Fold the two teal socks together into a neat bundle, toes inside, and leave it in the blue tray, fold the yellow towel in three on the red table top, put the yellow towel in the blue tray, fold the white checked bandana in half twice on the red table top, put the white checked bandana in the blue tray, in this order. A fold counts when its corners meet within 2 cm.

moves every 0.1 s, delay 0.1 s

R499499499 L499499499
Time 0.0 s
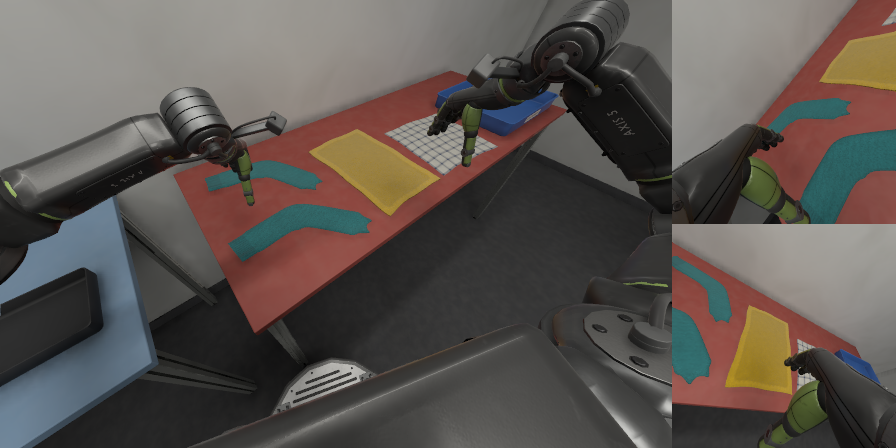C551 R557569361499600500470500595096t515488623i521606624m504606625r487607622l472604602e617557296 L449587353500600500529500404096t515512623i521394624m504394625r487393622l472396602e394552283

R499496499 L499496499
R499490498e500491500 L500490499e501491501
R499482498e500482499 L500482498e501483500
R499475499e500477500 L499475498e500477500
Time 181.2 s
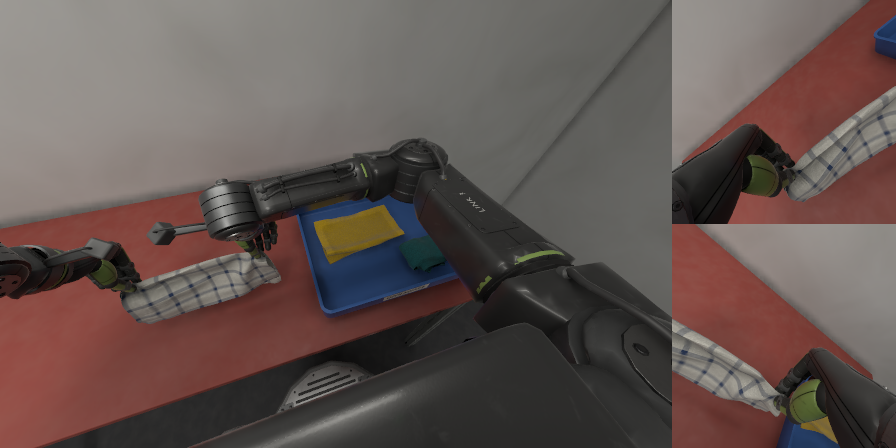C551 R455608316504599486470515594000t513537624i519550626m505552627r488547621l472549609e532561331 L398607298504599486531486406000t516461625i522448626m503452625r488453622l473451609e367558212

R511490468498499499500e494477501 L512489469497500499500
R509493477498500499500e493480499 L508492477
R505496488498500499500e497488500 L505496488
R502498496
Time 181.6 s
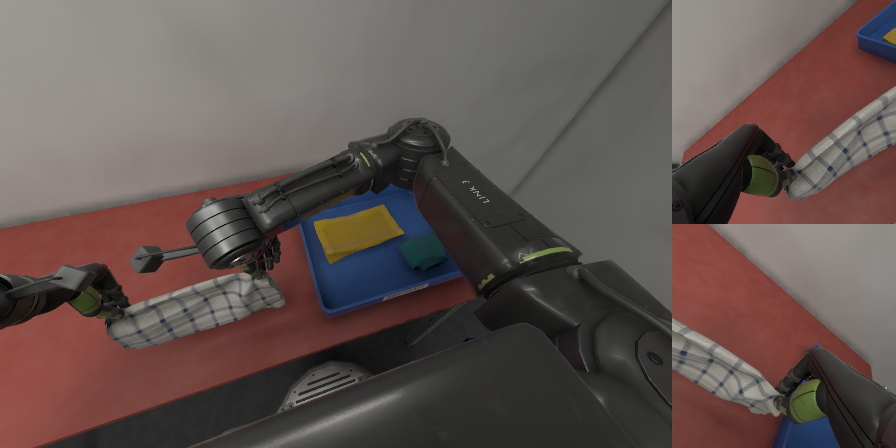C551 R459605306505599484470517594000t513537624i519550625m505552627r488547621l472549609e529553332 L401604288505599484531484406000t516461625i522448626m503452625r488453622l473451609e368552205

L502500500
hold
hold
hold
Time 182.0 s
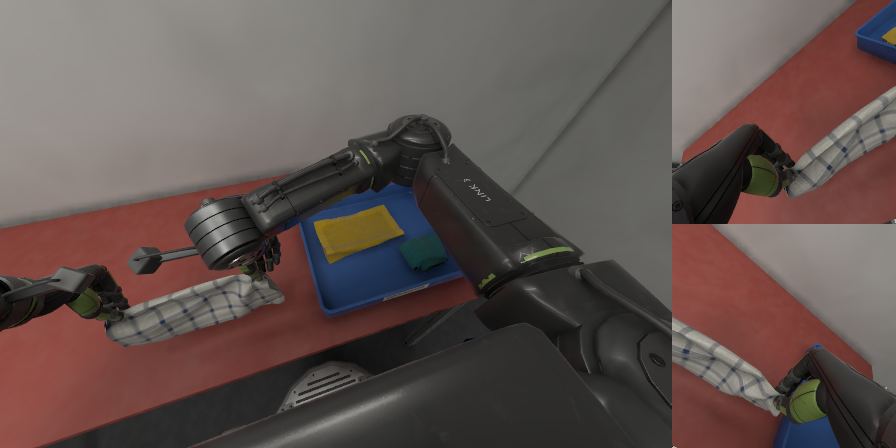C551 R459605306505598483470517594000t513537624i519550625m505552627r488547621l472549609e529553331 L401604287505599484530483406000t516461625i522448626m503452625r488453622l473451609e368553205

hold
hold
hold
hold
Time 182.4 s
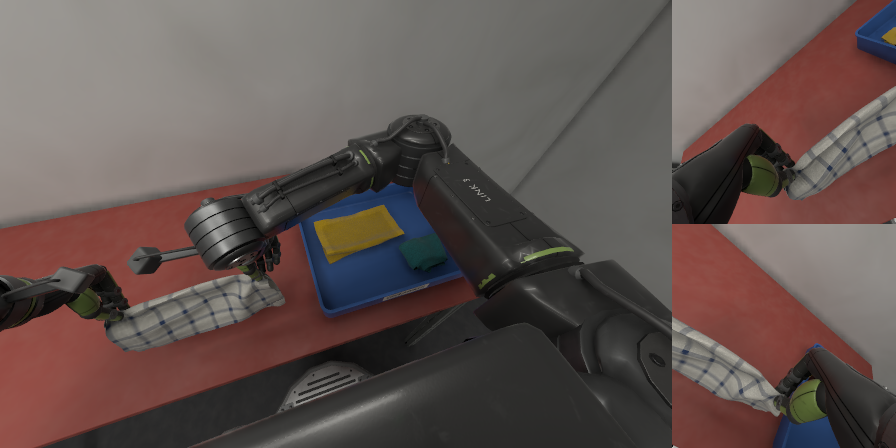C551 R459605306505598483470517594000t513537624i519550625m505552627r488547621l472549609e529553332 L401604287505599484530483406000t516461625i522448626m503452625r488453622l473451609e368553205

hold
hold
hold
hold
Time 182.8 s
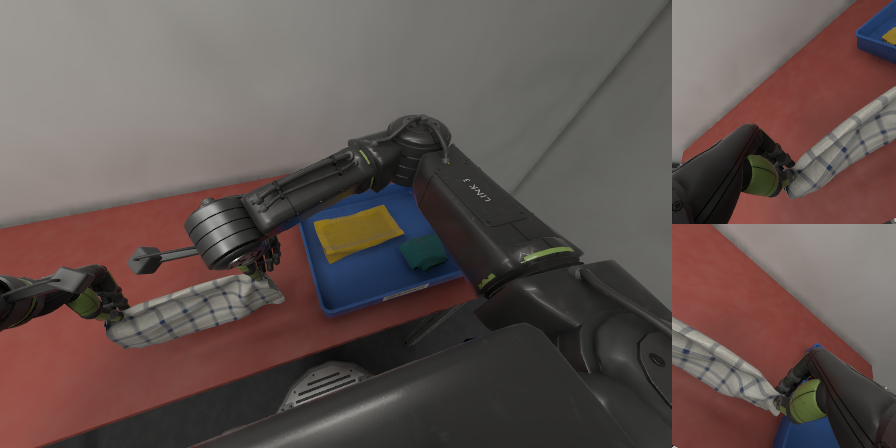C551 R459605306505598483470517594000t513537624i519550625m505552627r488547621l472549609e529553332 L401604287505599484530483406000t516461625i522448626m503452625r488453622l473451609e368553205

hold
hold
hold
hold
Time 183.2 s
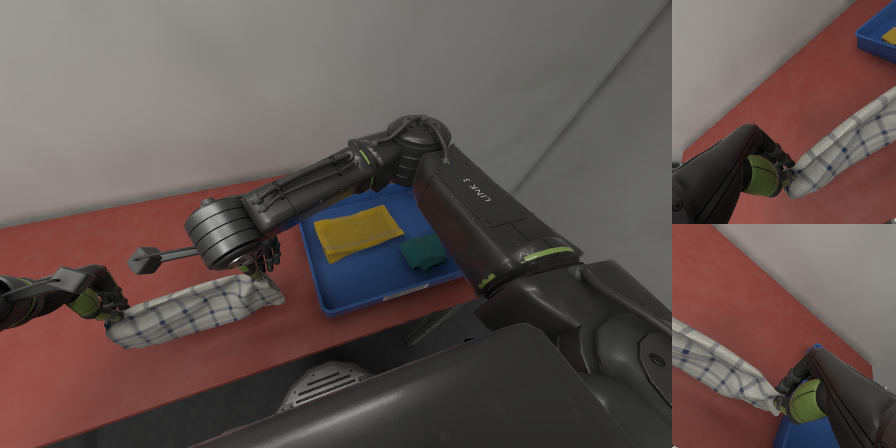C551 R459605306505598483470517594000t513537624i519550625m505552627r488547621l472549609e529553332 L401604287505599484530483406000t516461625i522448626m503452625r488453622l473451609e368553205

hold
hold
hold
hold
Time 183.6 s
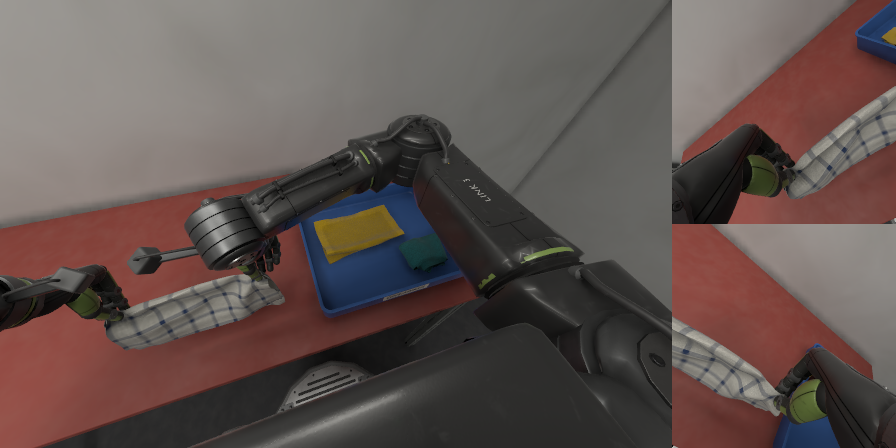C551 R459605306505598483470517594000t513537624i519550625m505552627r488547621l472549609e529553332 L401604287505599484530483406000t516461625i522448626m503452625r488453622l473451609e368553205

hold
R500511503 L500511502
R498524507 L498523507499501500500
R496527513 L497526513
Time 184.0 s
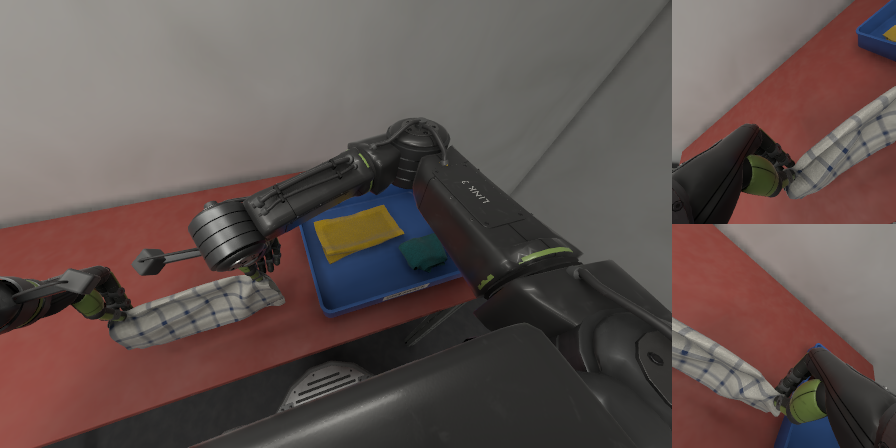C551 R458611308505598483470517594000t513537624i519550625m505552627r488547621l472549609e530556332 L401609289505598483530482406000t516461625i522448626m503452625r488453622l473451609e367554207

R495524519 L494524519
R494519524 L493519524
R493515526501500501500 L493515526502500501500
R492510528502500501500e501501500 L493511527503500501500
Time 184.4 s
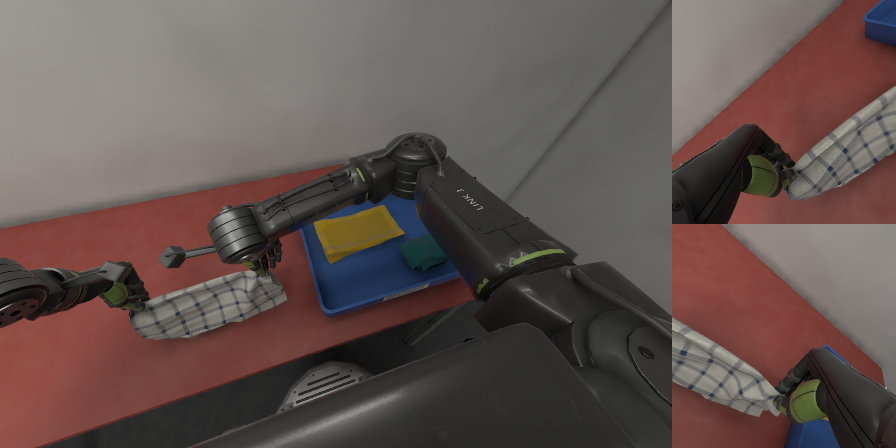C551 R455620317505598484470517594000t513537624i519550625m505552627r488547621l472549609e532561331 L398619299505598483530483406000t516461625i522448626m503452625r488453622l473451609e367562215

R492508529503500501500e500499500 L492508528503500501500
R492507529504500501500e500501500 L491507529503500501500
R492509528503500502500e498505499 L491509528503500501500e502511520
R492513527504500502500e496508498 L492512527504500502500
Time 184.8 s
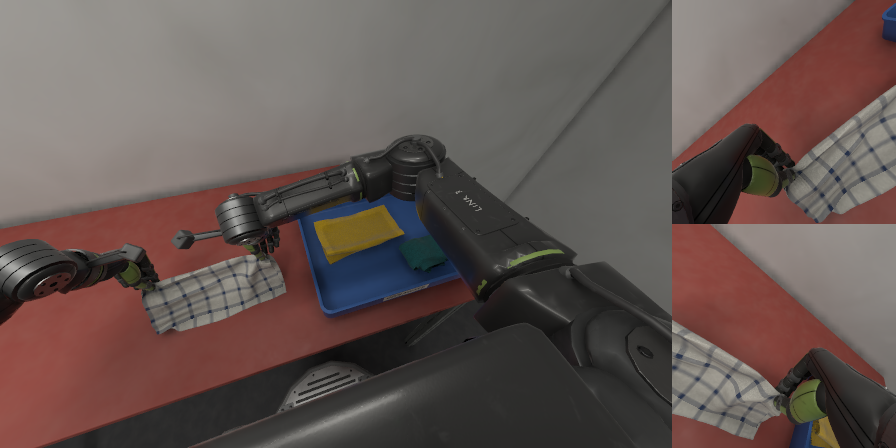C551 R451624330504599488470513594000t513537624i519550625m505552627r488547621l472549609e531562331 L393623312504599487530486405000t516461625i522448626m503452625r488453622l473451609e368568224

R493516525504500501500e496507498 L493515526505500502500
R494518523504500501500 L494519523504500501500
R494519523504500502500 L494520522504500501500
R494521522504500502500 L494520522504500502500
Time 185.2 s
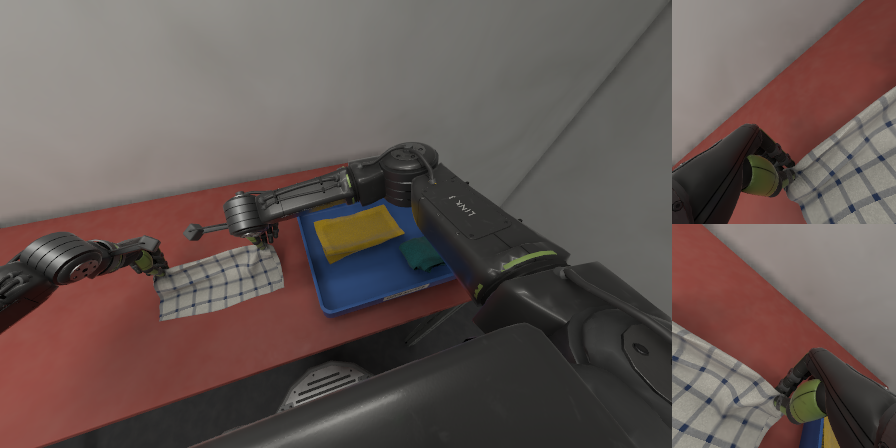C551 R447632342502600493469507595000t513537624i519550626m505552627r488547621l472549609e530565330 L390632323502600493530492405000t516461625i522448626m503452625r488453622l473451609e370573230

R494522522504500502500 L494521522504499502500
R494522522504500502500 L494522521504499501500
R495521521503500501500 L494521520503500501500
R495516520502500501500 L494517520502500501500
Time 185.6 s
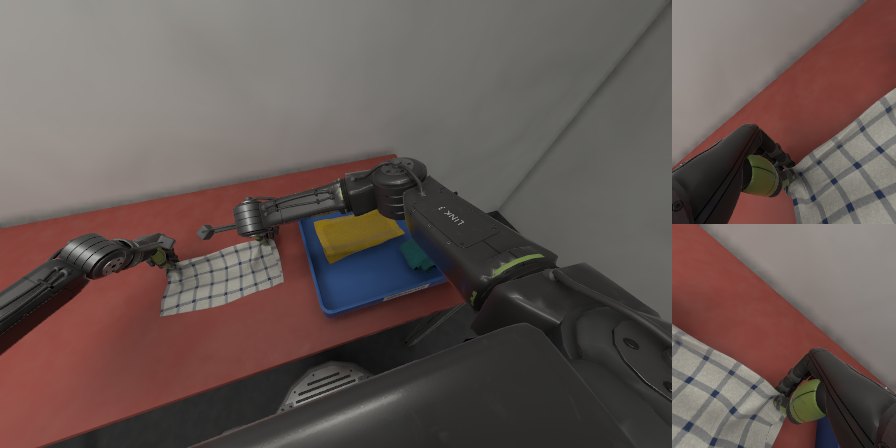C551 R444643352501600498469502595000t513537624i519550625m505552627r488547621l472549609e526572328 L387642333501600498530497405000t516461625i522448626m503452625r488453622l473451609e373580237

R495510518e489504495 L495511518
R498505510 L497504510501500501500
R500500503 L500500503
hold
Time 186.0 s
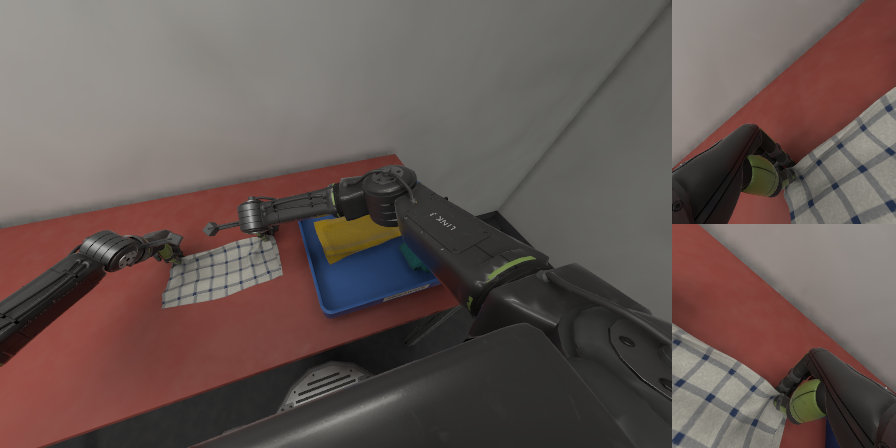C551 R442646357500600499469501595000t513537624i519550625m505552627r488547621l472549609e524573326 L385645338500600498530498405000t516461625i522448626m503452625r488453622l473451609e375582241

hold
hold
hold
R501486500502500500500 L501485500501500500500
R501472500503500501500 L501471500503500501500
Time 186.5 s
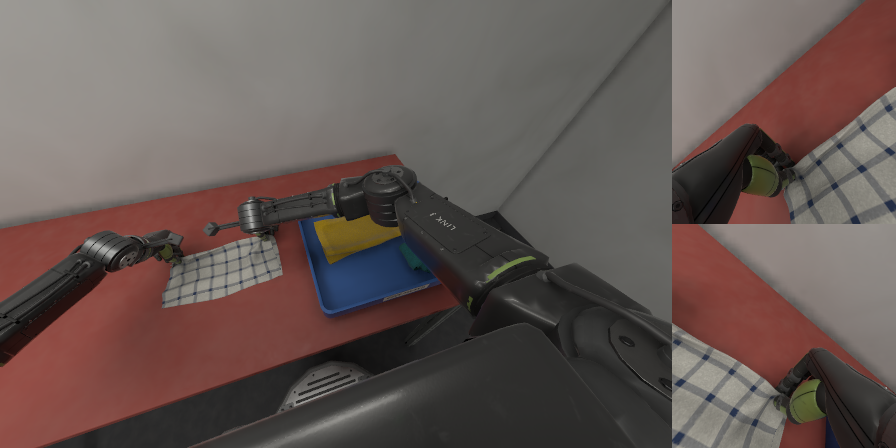C551 R442646357500600499469501595000t513537624i519550625m505552627r488547621l472549609e524572327 L385645338500600499530499405000t516461625i522448626m503452625r488453622l473451609e374582241

R501462500503501501500 L500462500503500501500
R501460500503501501500e503479505 L501460501503500501500e494485499
R500460504503500501500e501477505 L500459504503500501500e495485501
R499460508503500501500 L498460508504500501500e497488504
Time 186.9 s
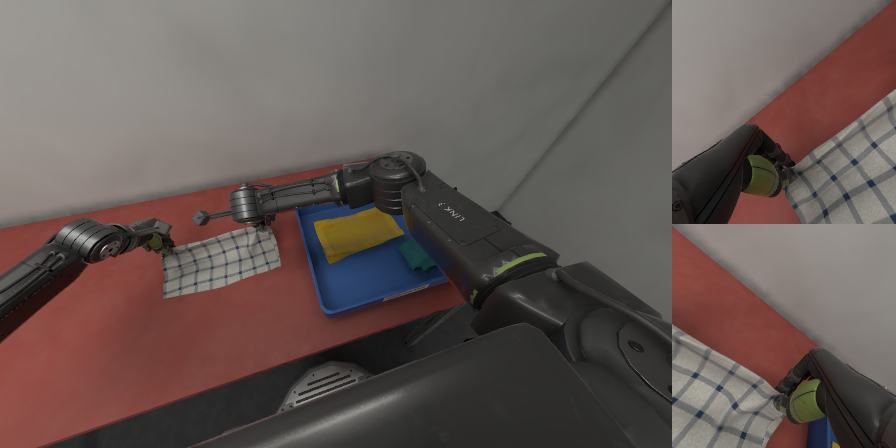C551 R442630358499600504470496595000t513537624i519550625m505552627r488547621l472549609e526563329 L384629339498600504530504405000t516461625i522448626m503452625r488453622l473451609e372576239

R497462512504500501500 L497462512504500501500e499490508
R496463515504500501500 L496463515504500501500
R495467518504500501500 L496466519504500501500
R495471519504500501500 L495471520503500501500
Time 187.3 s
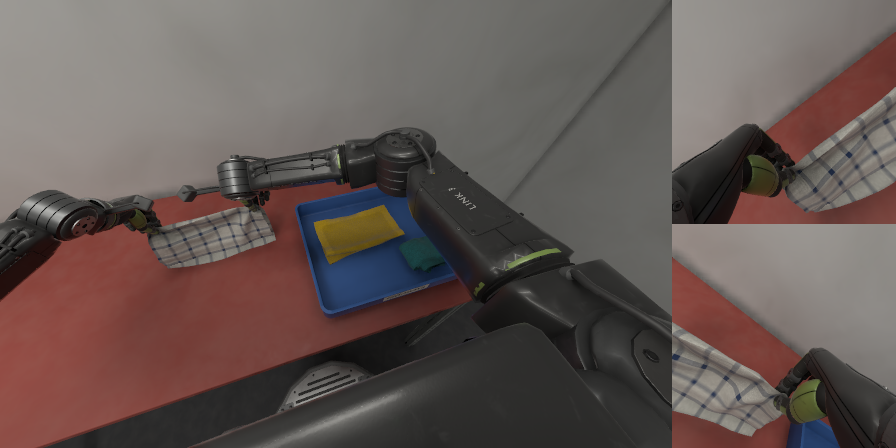C551 R440614364497599510470490595000t513537624i519550625m505552627r488547621l472549609e526555330 L382613345497599510530510405000t516461625i522448626m503452625r488453622l473451609e372572243

R496477517503500501500 L495477518503500501500
R497483514502500501500 L496483514503500501500
R498491507 L499491507
R500496501501500501500
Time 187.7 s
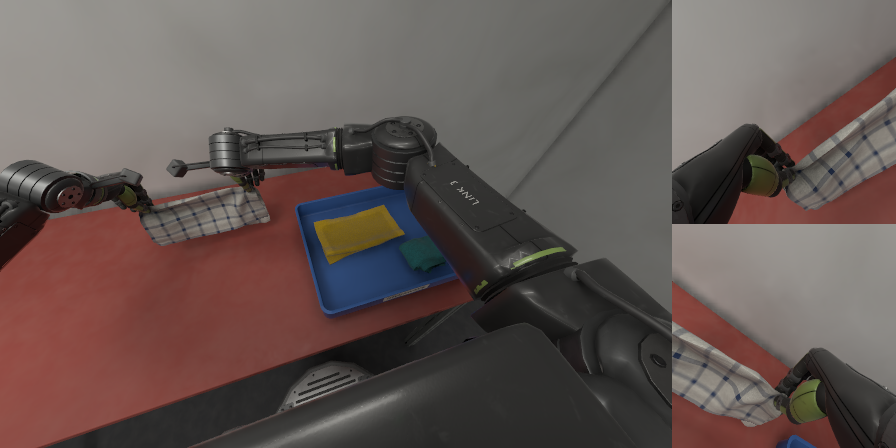C551 R438605371496599513470486594000t513537624i519550625m505552627r488547621l472549609e524553329 L380604353496599514530514406000t516461625i522448626m503452625r488453622l473451609e373570248

hold
hold
hold
hold
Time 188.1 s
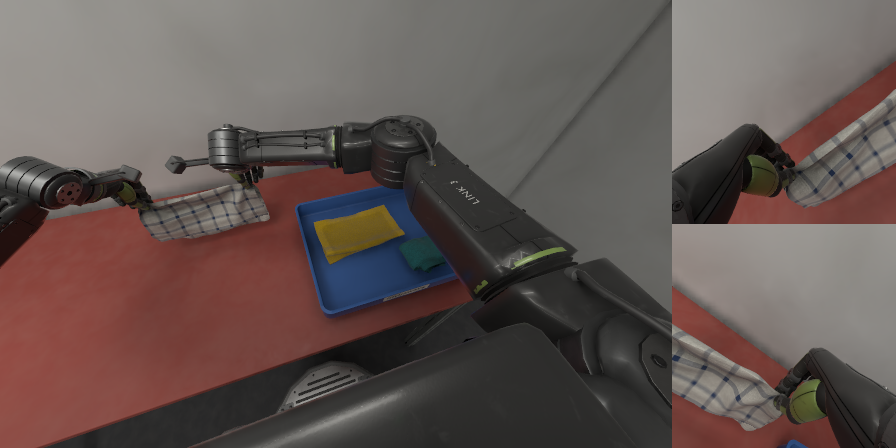C551 R437605371496599514470485594000t513537624i519550625m505552627r488547621l472549609e524553329 L380604353496599514530514406000t516461625i522448626m503452625r488453622l473451609e373570248

hold
hold
L501498499
hold
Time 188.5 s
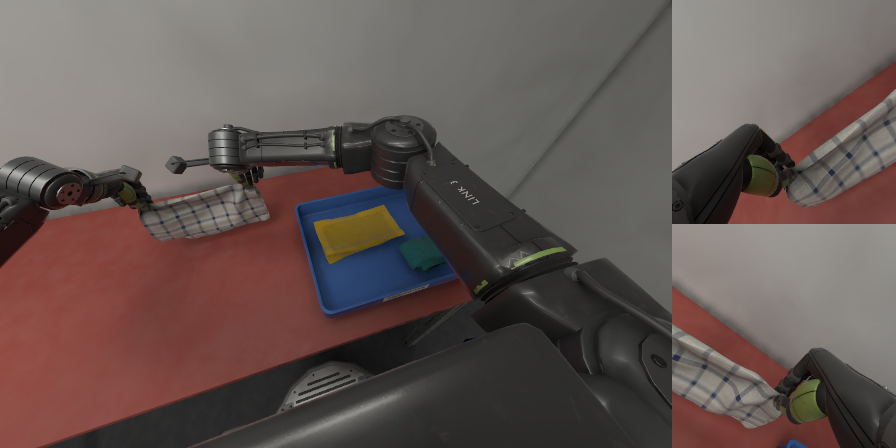C551 R437605371496599514470485594000t513537624i519550625m505552627r488547621l472549609e524553329 L380604353496599514530514406000t516461625i522448626m503452625r488453622l473451609e373570248

hold
hold
hold
hold
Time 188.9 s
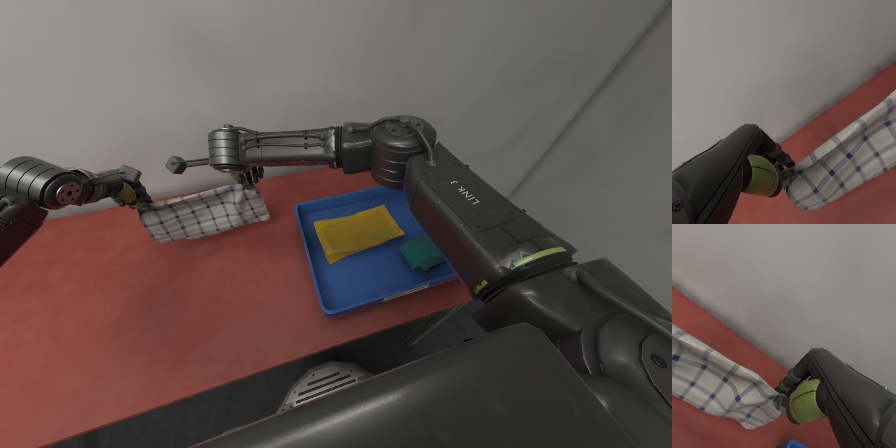C551 R437605371496599514470485594000t513537624i519550625m505552627r488547621l472549609e524553329 L380604353496599514530514406000t516461625i522448626m503452625r488453622l473451609e373570248

hold
hold
hold
hold
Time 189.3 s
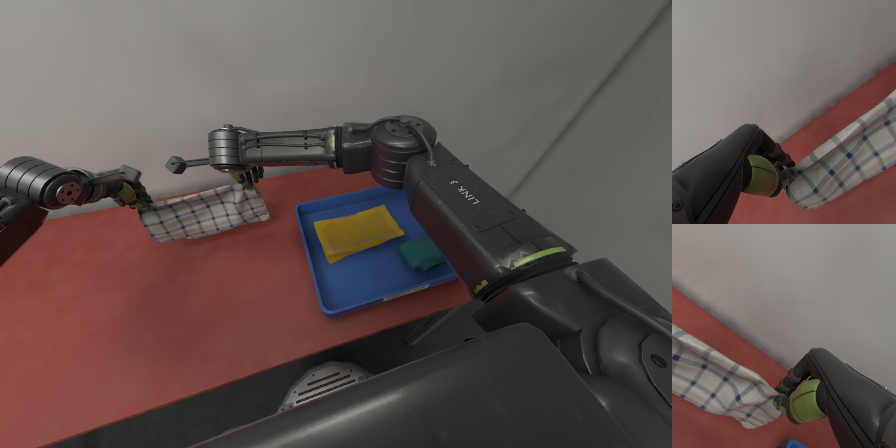C551 R437605371496599514470485594000t513537624i519550625m505552627r488547621l472549609e524553329 L380604353496599514530514406000t516461625i522448626m503452625r488453622l473451609e373570248

hold
hold
hold
R503511496 L503511496
R505523491499499500500 L504523491
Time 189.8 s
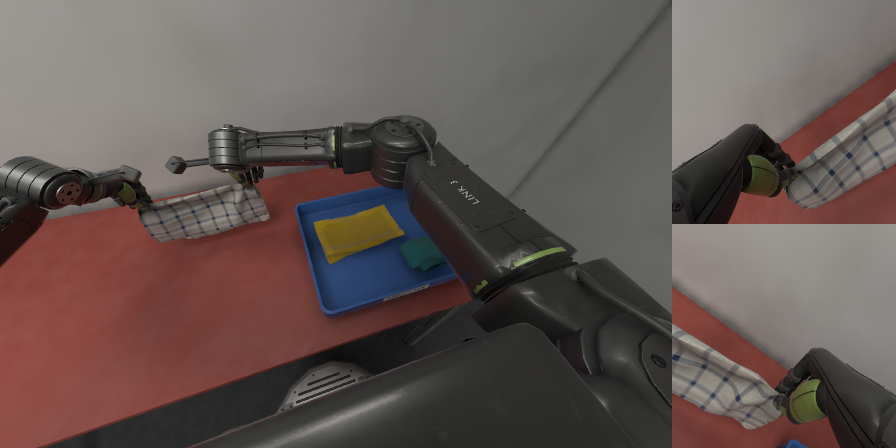C551 R437606371496599514470485594000t513537624i519550625m505552627r488547621l472549609e524554329 L380604353496599514530514406000t516461625i522448626m503452625r488453622l473451609e373571247

R506527486e503513500 L506527486
R507524481e504511500 L507524481
R509522477500500500500e505510501 L508521477499500501500
R510520474e504510501 L509519474
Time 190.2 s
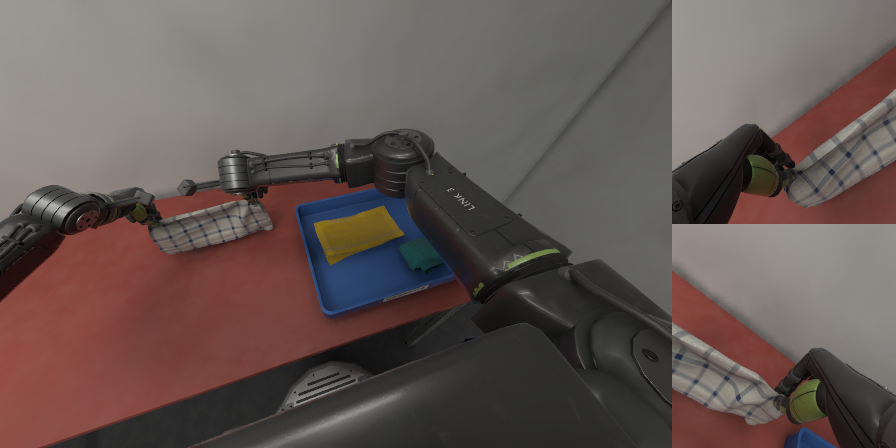C551 R440618364496599513470486594000t513537624i519550625m505552627r488547621l472549609e527560330 L382617346496599514530514406000t516461625i522448626m503452625r488453622l473451609e372575240

R510514472499500499500 L510514472498500499500
R510510471498500499500 L510509471
R511510471497500499500 L511509470497500499500
R511508471496500499500 L511508470497500499500
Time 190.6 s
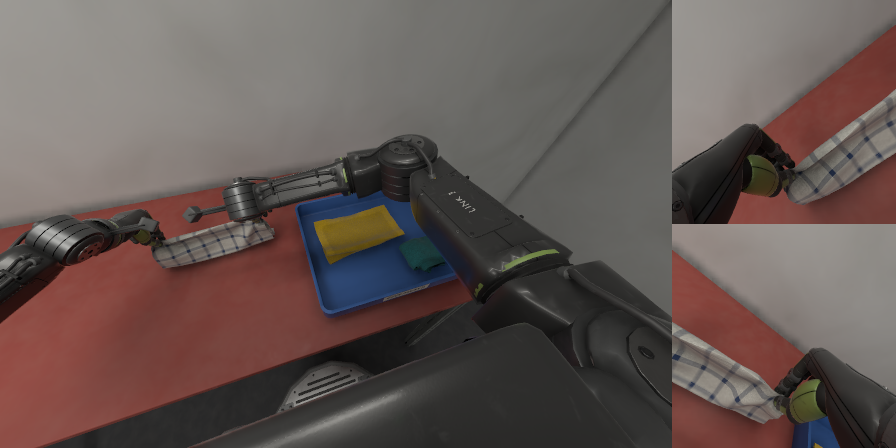C551 R444624353496599511470488595000t513537624i519550625m505552627r488547621l472549609e530562331 L386623334496599511530512405000t516461625i522448626m503452625r488453622l473451609e370574231

R510510471496500499500e502504500 L511510472497500499500
R510514472497500499500 L510513473496500499500
R509517474497500498500 L509517474496500499500
R509519476496500498500 L509519476496500499500
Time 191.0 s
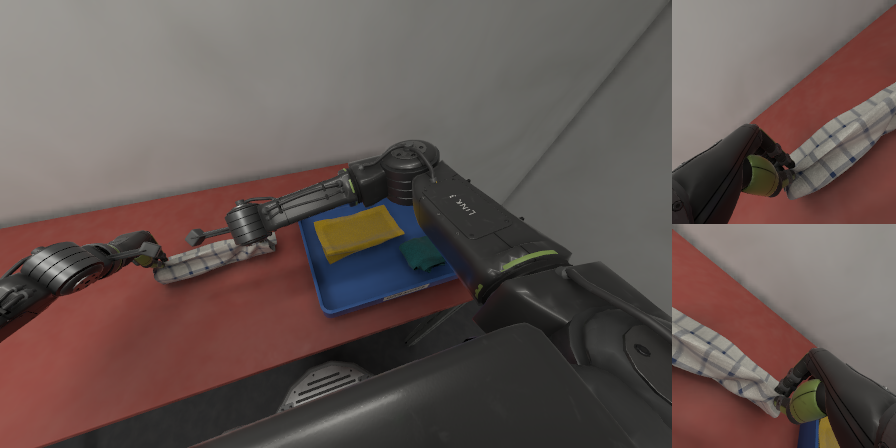C551 R448629340498600507469493595000t513537624i519550625m505552627r488547621l472549609e530565330 L390628322498600506531506405000t516461625i522448626m503452625r488453622l473451609e369572224

R508521477496500499500 L509520477496500499500
R508522478496500499500 L508520477497500499500
R509522477e498512496 L508521477497500499500e500498492
R509521477498500499500e497511496 L508521477e500497492
